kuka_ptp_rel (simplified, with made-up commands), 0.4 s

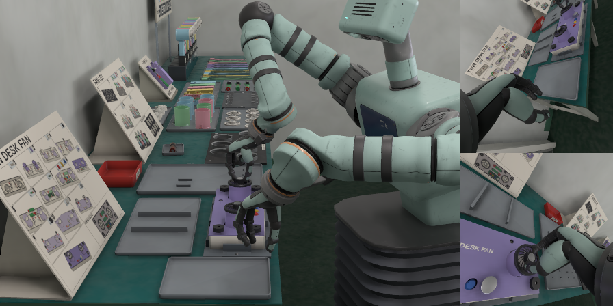R joints 139 51 -119 135 -127 95 -58, 430 -153 95, 0 0 -100, 71 -71 0, 12, tips 12 21 104, 13 55 105, 6 37 53. L joints 73 98 -55 108 137 -63 -15, 507 319 138, 0 0 -100, -58 82 0, 31, tips 13 -18 104, 20 -61 106, 5 -62 105. Torso joints 153. Base. Camera 781 1331 618, -21 -93 -29, -98 22 -1

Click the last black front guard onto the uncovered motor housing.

R: GRIP(17.0)
R: SET_thumb({thumb_x 0.9, thumb_y -1.5, thumb_z 0.0})
R: SET_index({index_x 0.0, index_y 3.1, index_z 0.0})
R: SET_middle({middle_x 0.0, middle_y -1.1, middle_z 5.0})
